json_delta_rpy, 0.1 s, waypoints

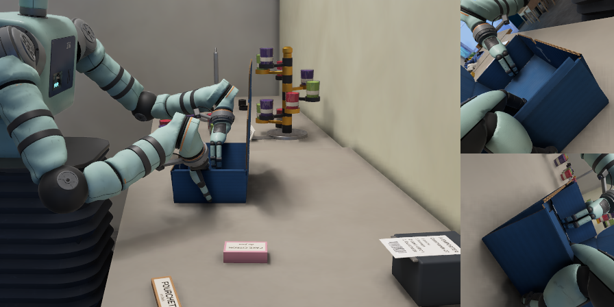R 455 -85 17, 29 -3 -96, 6 100 -2, 5, tips 11 30 104, 17 46 103, 4 48 103. L 461 154 28, -1 1 -100, 2 100 1, 31, tips 13 -20 104, 18 -64 105, 3 -64 105. Base. Camera 561 -1439 464, -4 97 -25, 100 4 -2

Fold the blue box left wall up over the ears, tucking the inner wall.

{"right": {"position": {"x": 0.9, "y": -0.4, "z": -5.5}, "rotation": {"roll": 0.9, "pitch": 0.1, "yaw": 0.5}, "grip": 0.00, "thumb": {"thumb_x": 3.2, "thumb_y": 19.7, "thumb_z": -7.1}, "index": {"index_x": -0.2, "index_y": -7.4, "index_z": -2.6}, "middle": {"middle_x": -0.4, "middle_y": -1.3, "middle_z": -0.8}}, "left": {"position": {"x": 1.0, "y": 4.8, "z": -5.0}, "rotation": {"roll": 1.3, "pitch": 0.0, "yaw": 0.0}, "grip": 0.12, "thumb": {"thumb_x": 1.2, "thumb_y": -12.6, "thumb_z": -2.5}, "index": {"index_x": -0.9, "index_y": 10.6, "index_z": -1.2}, "middle": {"middle_x": 0.0, "middle_y": 6.7, "middle_z": -0.3}}, "base": {"forward": 0.2, "left": 0.6, "turn_left": 0.0}}
